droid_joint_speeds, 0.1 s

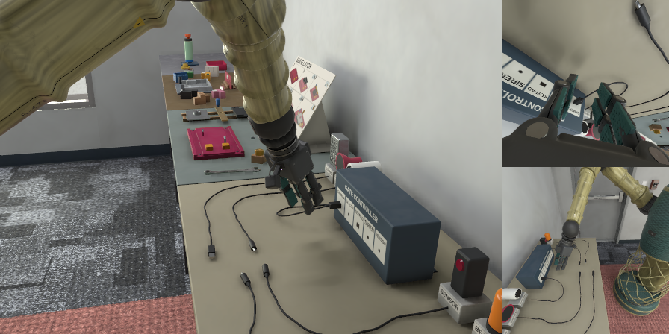R joints 127 12 39 97 -80 -33 63, 855 26 110, 44 14 -89, -24 97 3, 38. Torso joints 612. Base. Camera 331 -754 557, 42 83 -37, 89 -45 -1

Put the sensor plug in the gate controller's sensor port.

[0.28, 0.06, -0.27, 0.54, -0.73, 0.34, 0.16, 0.66, 0.002, 0.000, 0.000, 0.00]
